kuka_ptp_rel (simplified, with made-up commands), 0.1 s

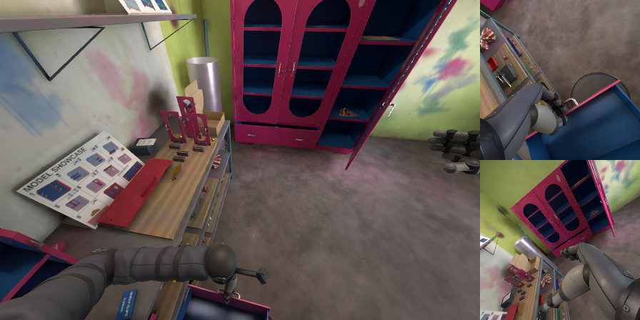R joints -1 48 65 136 -90 88 -98, 366 -367 1386, 53 78 -33, 82 -57 -4, 96, tips 15 -12 123, 21 106 124, 4 106 125, -13 107 122, -28 104 102. L joints 32 27 -82 127 35 -103 80, 211 41 928, -58 11 -81, -80 14 59, 2, tips 15 -35 124, 22 -51 124, 7 -52 124, -10 -43 56, -22 -42 51. Torso joints 852. Base. Camera 132 2 1569, 73 2 -68, 3 -100 0

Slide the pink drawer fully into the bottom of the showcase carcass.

R: PTP_REL {A1 0.01, A2 0.00, A3 0.06, A4 0.13, A5 0.04, A6 0.02, A7 0.12}
L: PTP_REL {A1 -0.03, A2 -0.01, A3 -0.05, A4 0.08, A5 -0.08, A6 -0.05, A7 0.07}
L: GRIP(0.0)
SET_base({forward 0.0, left 0.0, turn_left 2.61})
